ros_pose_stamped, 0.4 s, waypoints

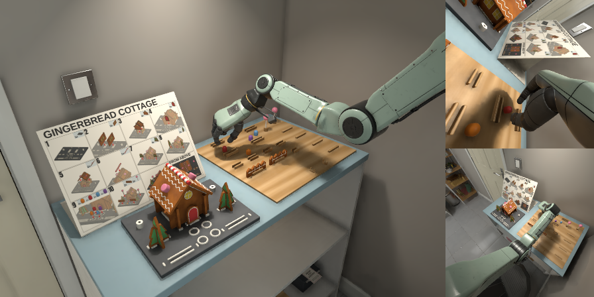R 725 290 56, 41 4 -91, 5 100 6, 13, tips 20 33 148, 20 79 150, 8 52 90, -13 49 79. Camera -253 689 631, 80 -32 -50, -39 -92 -4
pose: {position: {x: 0.7252, y: 0.2896, z: 0.0562}, orientation: {x: 0.029, y: 0.977, z: 0.025, w: 0.209}}
gripper: {position: 0.0134}
thumb: {thumb_x: 0.0196, thumb_y: 0.0332, thumb_z: 0.1485}
index: {index_x: 0.0203, index_y: 0.0792, index_z: 0.1499}
middle: {middle_x: 0.0082, middle_y: 0.0523, middle_z: 0.0897}
ring: {ring_x: -0.0133, ring_y: 0.0488, ring_z: 0.0791}

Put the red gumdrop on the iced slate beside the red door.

pose: {position: {x: 0.7250, y: 0.2905, z: 0.0318}, orientation: {x: 0.029, y: 0.977, z: 0.025, w: 0.209}}
gripper: {position: 0.0131}
thumb: {thumb_x: 0.0199, thumb_y: 0.0332, thumb_z: 0.1485}
index: {index_x: 0.0207, index_y: 0.0793, index_z: 0.1499}
middle: {middle_x: 0.0082, middle_y: 0.0524, middle_z: 0.0899}
ring: {ring_x: -0.0133, ring_y: 0.0488, ring_z: 0.0783}
